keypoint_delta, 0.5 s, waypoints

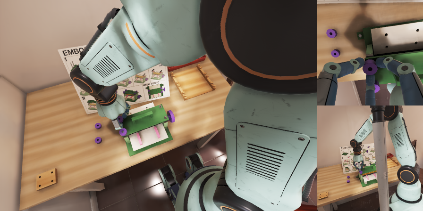R -151 512 235, 1 100 0, 96 -1 -28, 26, tips 0 -21 147, 17 11 147, -18 11 147. Base. Head -22 60. Camera 642, 0 87 50, 100 0 0

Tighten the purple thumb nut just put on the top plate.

R500495500496500456503500545t500495500i506503500m496502500 B500500500 E500499
